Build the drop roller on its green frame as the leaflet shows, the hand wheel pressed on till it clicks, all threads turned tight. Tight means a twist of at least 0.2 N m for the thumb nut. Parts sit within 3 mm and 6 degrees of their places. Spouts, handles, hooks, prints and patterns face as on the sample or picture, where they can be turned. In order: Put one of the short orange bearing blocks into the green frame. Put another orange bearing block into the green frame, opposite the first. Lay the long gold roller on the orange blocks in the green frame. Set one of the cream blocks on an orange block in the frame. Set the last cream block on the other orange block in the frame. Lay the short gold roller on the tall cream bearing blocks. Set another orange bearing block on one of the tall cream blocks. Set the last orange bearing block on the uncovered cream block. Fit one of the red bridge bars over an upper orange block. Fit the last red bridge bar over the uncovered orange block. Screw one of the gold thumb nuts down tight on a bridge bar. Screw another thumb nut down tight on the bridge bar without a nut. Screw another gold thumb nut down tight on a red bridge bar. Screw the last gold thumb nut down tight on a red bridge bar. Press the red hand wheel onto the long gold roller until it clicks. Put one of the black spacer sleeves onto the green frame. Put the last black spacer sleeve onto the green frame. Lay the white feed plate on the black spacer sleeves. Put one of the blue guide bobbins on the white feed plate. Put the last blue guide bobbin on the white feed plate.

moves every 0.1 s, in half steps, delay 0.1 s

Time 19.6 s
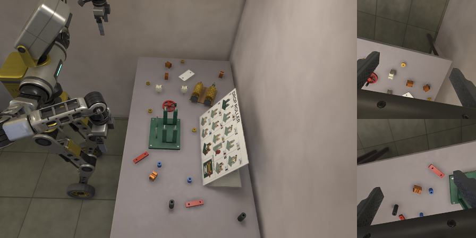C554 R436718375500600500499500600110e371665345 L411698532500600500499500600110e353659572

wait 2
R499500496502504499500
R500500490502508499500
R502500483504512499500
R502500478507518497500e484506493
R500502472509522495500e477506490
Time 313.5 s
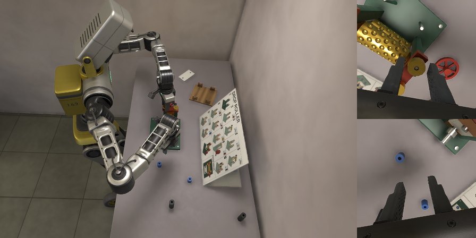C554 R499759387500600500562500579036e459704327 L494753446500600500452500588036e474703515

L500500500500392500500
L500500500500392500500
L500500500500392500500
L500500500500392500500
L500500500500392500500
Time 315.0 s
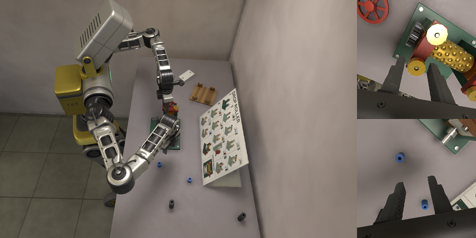C554 R499759387500600500562500579036e459704327 L494753446500600500535500406036e474697515

L500500500500392500500
L500500500500392500500
L500500500500392500500
L500500500500400500464
L500500500500438500500
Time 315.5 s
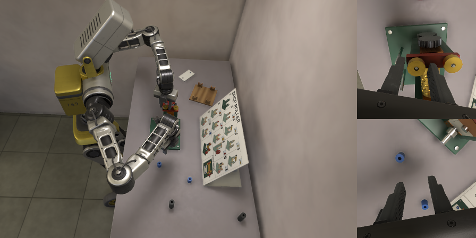C554 R499759387500600500562500579036e459704327 L494753446500600500598499478035e473695515

L500500500500476500500
hold
hold
hold
L500500500500524500500
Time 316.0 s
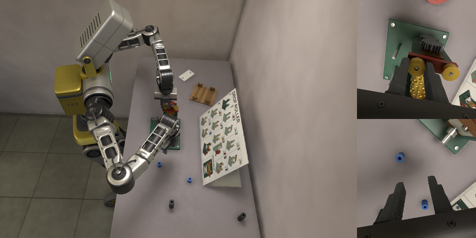C554 R499759387500600500562500579036e459704327 L494753446500600500600500497024e473694515

L500500500500550500500
L500500500501576502500
L500500500501596502500
L500500500500604500500
L500500500500606500500
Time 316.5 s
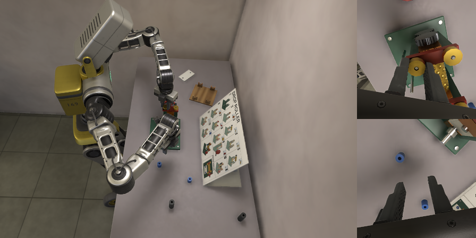C554 R499759387500600500562500579036e459704327 L494753446500600500580500439024e473695515

L500500500500608500500
L500500500500608500500
L500500500500608500500
L500500500500608500500
L500500500500608500500
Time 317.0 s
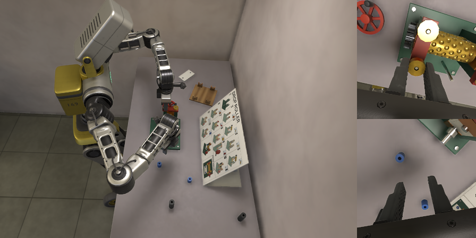C554 R499759387500600500562500579036e459704327 L494753446500600500493500400024e474698515

L500500500500608500500
L500500500500608500500
L500500500500608500500
L500500500500608500500
L500500500500608500500
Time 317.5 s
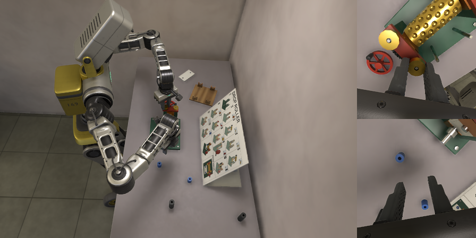C554 R499759387500600500562500579036e459704327 L494753446500600500412500452024e474700515

L500500500500608500500
L500500500500608500500
L500500500500608500500
L500500500500608500500
L500500500500608500500
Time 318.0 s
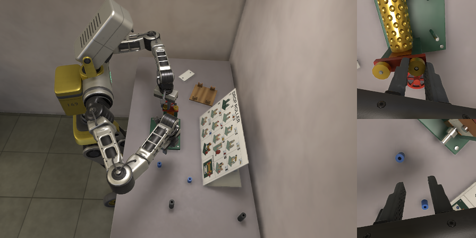C554 R499759387500600500562500579036e459704327 L494753446500600500412500548024e474702515

L500502500500608500500
L500502500500608500500
L500502500500608500500
L500502500500608500500
L500502500500608500500
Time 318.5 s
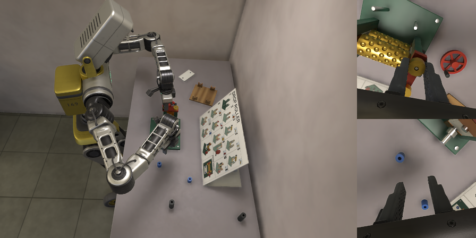C554 R499759387500600500562500579036e459704327 L494753446500600500493500600024e474703515

L500502500500608500500
L500502500500608500500
L500502500500608500500
L500502500500600500500
L500502500500564500500
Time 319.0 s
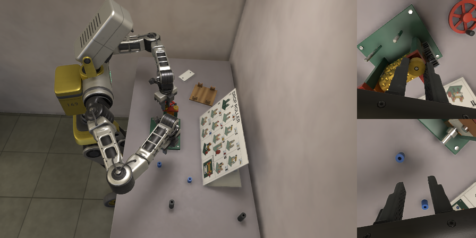C554 R499759387500600500562500579036e459704327 L494753446500600500580500560024e474704515

L500502500500524500500
hold
hold
L500502500500500500512
hold
hold
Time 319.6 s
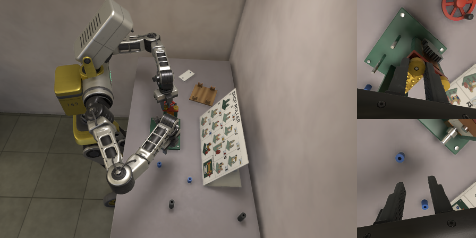C554 R499759387500600500562500579036e459704327 L494753446500600500590500544035e474704515

hold
L500498500500488500500
L500498500500466500500
L500500500500440500500
L500500500500414500500
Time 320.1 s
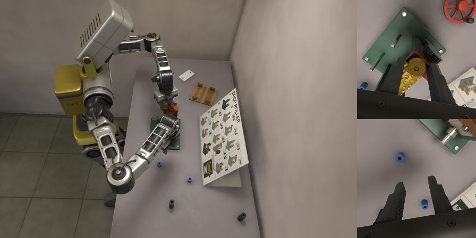C554 R499759387500600500562500579036e459704327 L494753446500600500584500554036e474704515

L500500500500398500500
L500500500500392500500
L500500500500392500500
L500500500500392500500
L500500500500392500500
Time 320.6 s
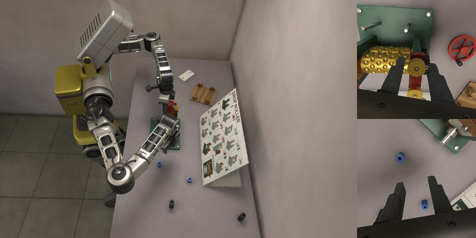C554 R499759387500600500562500579036e459704327 L494753446500600500510500600036e474704515

L500500500500392500500
L500500500500394500500
L500500500500394500500
L500500500500392500500
L500500500500392500500
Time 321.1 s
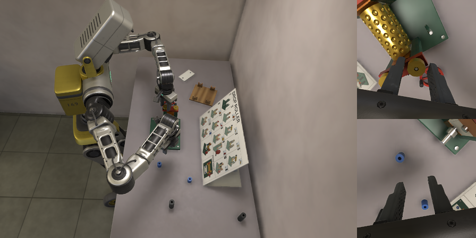C554 R499759387500600500562500579036e459704327 L494753446500600500422500563036e474702515

L500500500500392500500
L500500500500392500500
L500500500502392499500
L500500500502392499500
L500500500500392500500
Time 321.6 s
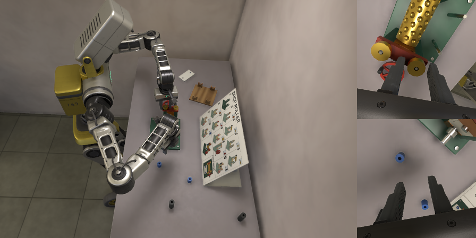C554 R499759387500600500562500579036e459704327 L494753446500600500405500468036e474701515

L500500500500394500500
L500500500500394500500
L500500500500392500500
L500500500500392500500
L500500500500392500500
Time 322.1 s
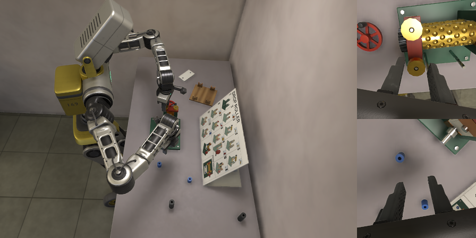C554 R499759387500600500562500579036e459704327 L494753446500600500475500403036e474699515

L500500500500392500500
L500500500502392499500
L500500500502392499500
L500498500500394500500
L500500500500394500500
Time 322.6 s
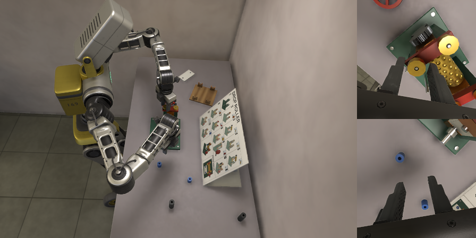C554 R499759387500600500562500579036e459704327 L494753446500600500568500427036e474697515

L500500500500392500500
L500500500500416500464
L500500500500458500500
L500500500
hold
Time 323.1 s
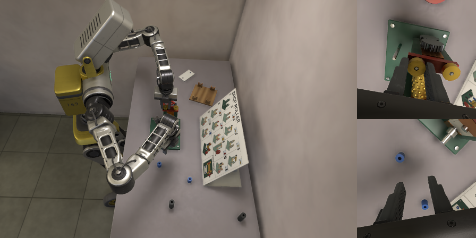C554 R499759387500600500562500579036e459704327 L494753446500600500600500496025e473694515

hold
hold
L500500500500522500500
L500500500500548500500
L500500500500576500500
L500500500500596500500
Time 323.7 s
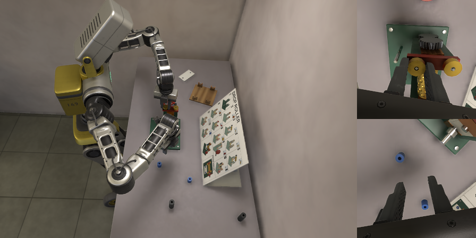C554 R499759387500600500562500579036e459704327 L494753446500600500596500472025e473695515

L500500500500604500500
L500500500500606500500
L500500500500608500500
L500500500500608500500
L500500500500608500500
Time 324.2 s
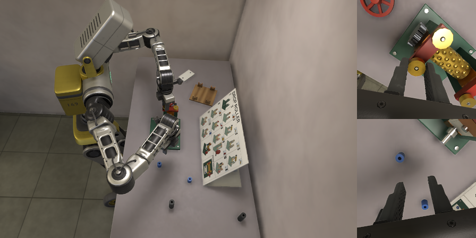C554 R499759387500600500562500579036e459704327 L494753446500600500531500405025e474697515

L500500500500608500500
L500500500500608500500
L500500500500608500500
L500500500500608500500
L500500500500608500500
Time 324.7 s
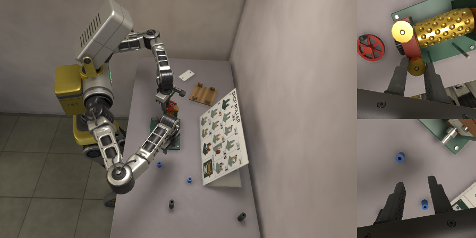C554 R499759387500600500562500579036e459704327 L494753446500600500437500422025e474700515

L500500500500608500500
L500502500500608500500
L500502500500606500500
L500502500500606500500
L500502500500608500500
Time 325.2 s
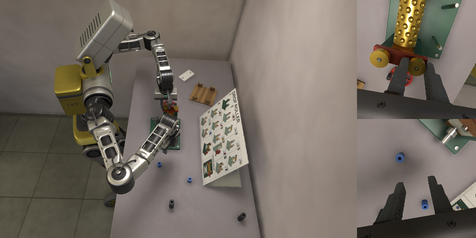C554 R499759387500600500562500579036e459704327 L494753446500600500400500510025e474702516

L499502498500608500500
L499502498500608500500
L499502498500608500500
L499502498500608500500
L500502500500608500500
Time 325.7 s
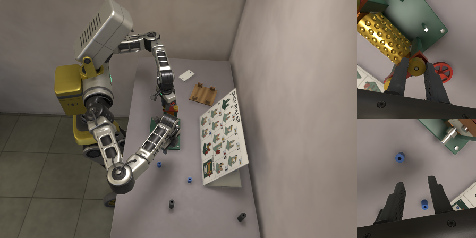C554 R499759387500600500562500579036e459704327 L494753446500600500454500589025e474703515

L500502500500608500500
L500502500500608500500
L499502498500608500500
L499502498500608500500
L500502500500608500500
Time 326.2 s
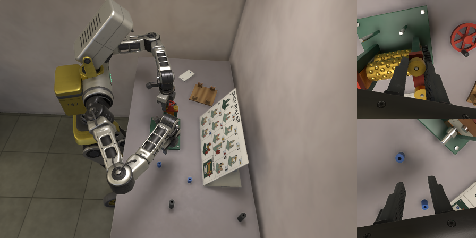C554 R499759387500600500562500579036e459704327 L494753446500600500550500587025e474704515

L500502500500600500500
L500502500500564500500
hold
hold
hold
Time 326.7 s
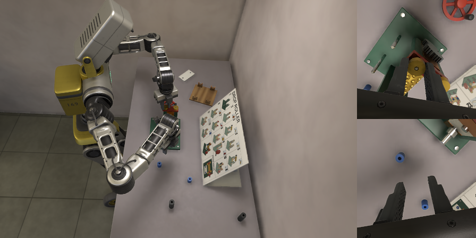C554 R499759387500600500562500579036e459704327 L494753446500600500589500545025e474705515

L500502500500500500511
hold
hold
hold
L500500500500488500500
L500500500500466500500
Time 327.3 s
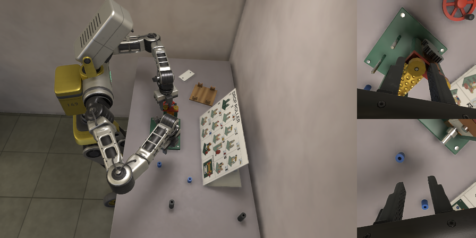C554 R499759387500600500562500579036e459704327 L494754446500600500590500545036e474705515

L500498500500440500500
L500498500500414500500
L500500500500398500500
L500500500500392500500
L500500500500392500500
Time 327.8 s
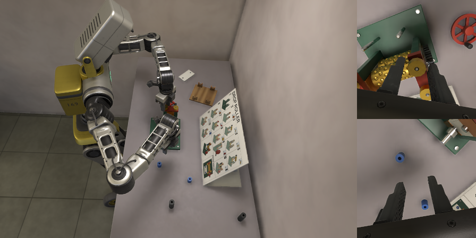C554 R499759387500600500562500579036e459704327 L494754446500600500547500588036e474704515

L500500500500392500500
L500500500500392500500
L500500500500392500500
L500500500500394500500
L500500500500394500500
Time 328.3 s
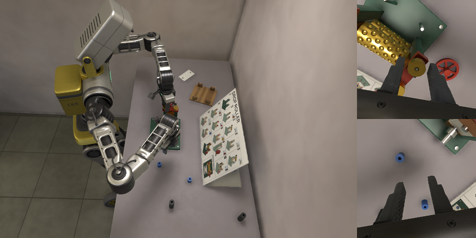C554 R499759387500600500562500579036e459704327 L494753445500600500451500587036e474703515

L500500500500392500500
L500500500500392500500
L500500500500392500500
L500500500500392500500
L500500500500392500500
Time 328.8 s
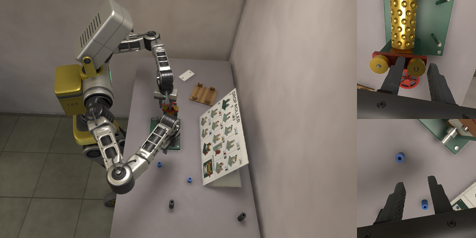C554 R499759387500600500562500579036e459704327 L494754446500600500400500507036e474702515

L500500500500392500500
L500500500500394500500
L500500500500394500500
L500500500500392500500
L500500500500392500500
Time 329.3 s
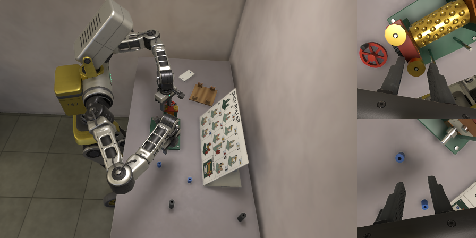C554 R499759387500600500562500579036e459704327 L494754446500600500440500420036e474700515

L500500500500392500500
L500500500500392500500
L500500500500392500500
L500500500500392500500
L500500500500394500500
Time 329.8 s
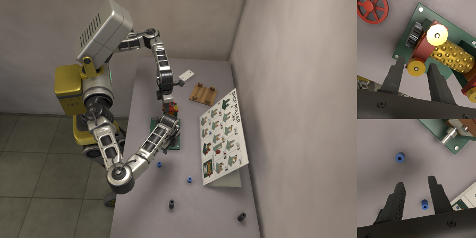C554 R499759387500600500562500579036e459704327 L494754446500600500535500406036e474698515

L500500500500394500500
L500500500500392500500
L500500500500392500500
L500500500500416500464
L500500500500458500500
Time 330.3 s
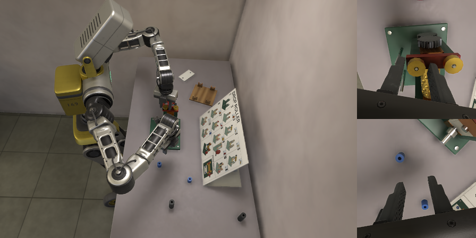C554 R499759387500600500562500579036e459704327 L494754446501600500598499478036e473696515

hold
hold
hold
hold
L500500500500522500500
L500500500500548500500
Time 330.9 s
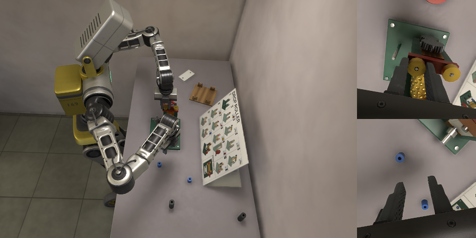C554 R499759387500600500562500579036e459704327 L494754446500600500600500495025e473695515

L500500500500576500500
L500500500500596500500
L500500500501606502500
L500500500501608502500
L500500500500608500500
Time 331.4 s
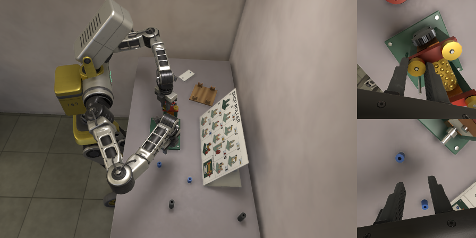C554 R499759387500600500562500579036e459704327 L494754446500600500566500425025e474697515

L500500500500608500500
L500500500501608502500
L500500500500608500500
L500500500500608500500
L500500500500608500500
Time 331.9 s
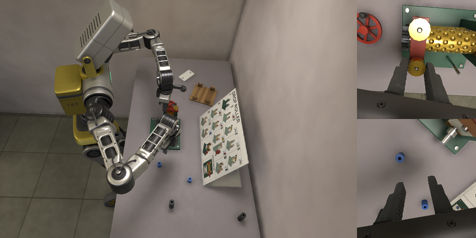C554 R499759387500600500562500579036e459704327 L494754446500600500472500404025e474700515

L500500500500608500500
L500500500500608500500
L500500500500608500500
L500500500500608500500
L500500500500608500500
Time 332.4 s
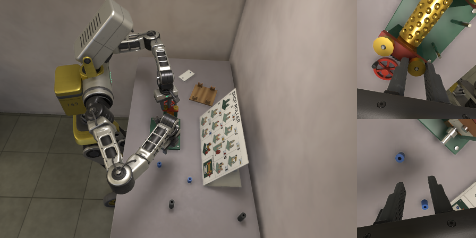C554 R499759387500600500562500579036e459704327 L494754446500600500404500471025e474701515

L499500498500608500500
L499500498500608500500
L499500498500608500500
L499500498500608500500
L499500498500608500500
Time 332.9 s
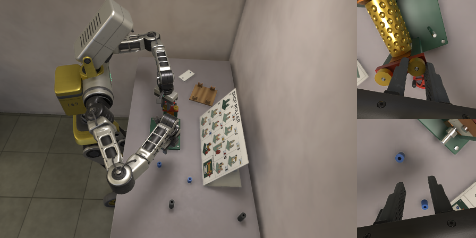C554 R499759387500600500562500579036e459704327 L494754446500600500424500565025e474703515

L499500498500608500500
L499500498500608500500
L499500498500608500500
L499500498500608500500
L499500498500608500500
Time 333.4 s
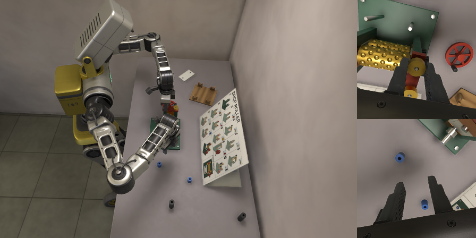C554 R499759387500600500562500579036e459704327 L494754446500600500513500599025e474704515

L500500500500608500500
L500500500500608500500
L500500500500600500500
L500500500500564500500
hold
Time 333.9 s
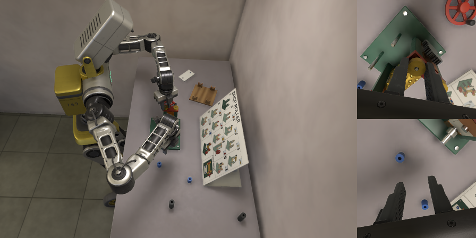C554 R499759387500600500562500579036e459704327 L494754446500600500588500548025e474705515

hold
hold
L500500500500500500510
hold
hold
hold
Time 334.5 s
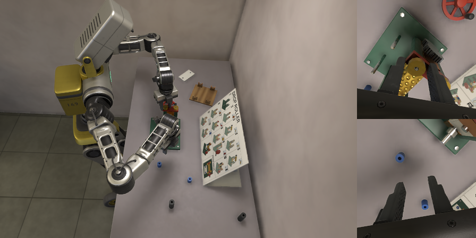C554 R499759387500600500562500579036e459704327 L494754446500600500590500544035e474705515

L500500500500488500500
L500500500500466500500
L500500500500438500500
L500500500500414500500
L500500500500398500500
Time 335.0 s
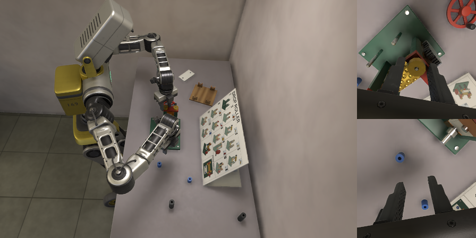C554 R499759387500600500562500579036e459704327 L494754446500600500576500565035e474705515

L500500500500392500500
L500500500500392500500
L500500500500392500500
L500500500500392500500
L500500500500392500500
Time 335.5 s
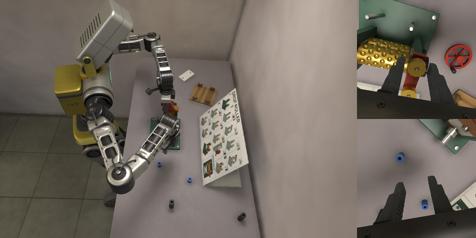C554 R499759387500600500562500579036e459704327 L494754446500600500489500599035e474704515

L500500500500390500500
L500500500500390500500
L500500500500392500500
L500500500500392500500
L500500500500392500500
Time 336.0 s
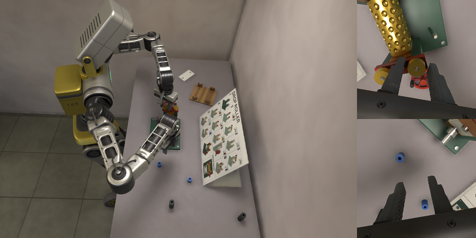C554 R499759387500600500562500579036e459704327 L494754446500600500410500544035e474703515

L500500500500392500500
L500500500500392500500
L500500500500392500500
L500500500500390500500
L500500500502390499500
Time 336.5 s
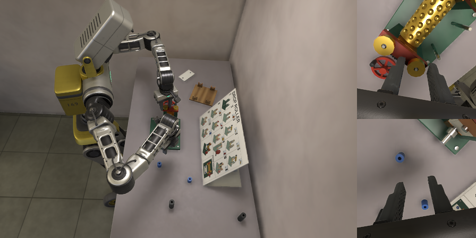C554 R499759387500600500562500579036e459704327 L494754445500600500414500448035e474701515

L500500500502392499500
L500500500500392500500
L500500500500392500500
L500500500500392500500
L500500500500392500500
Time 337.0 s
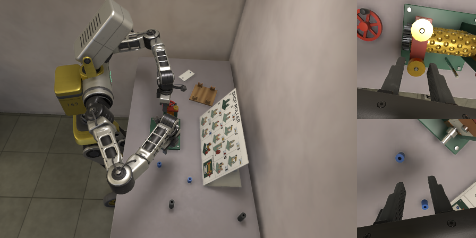C554 R499759387500600500562500579036e459704327 L494754446500600500498500400035e474699515

L498500501500392500500
L500500500500392500500
L500500500500392500500
L500500500500414500464
L500500500500458500500
